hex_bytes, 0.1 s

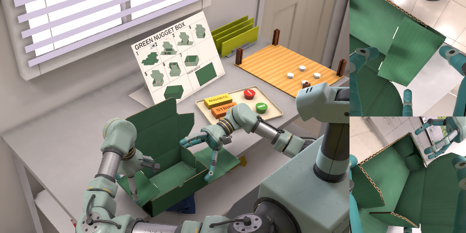R 49 1071 1108, -76 29 -58, -64 -48 60, 142, tips 0 -92 141, 74 43 145, -86 50 135. L -121 1052 980, 12 98 16, 13 14 -98, 110, tips 0 66 147, 53 -31 146, -54 -31 146. Base. Camera 1164, 0 63 78, 100 0 0

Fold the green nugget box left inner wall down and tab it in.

8008008008008008000008008008008008008008008008007EF80F7FC8118168184A68007ED8007EC80A7F581180A7F5800800800
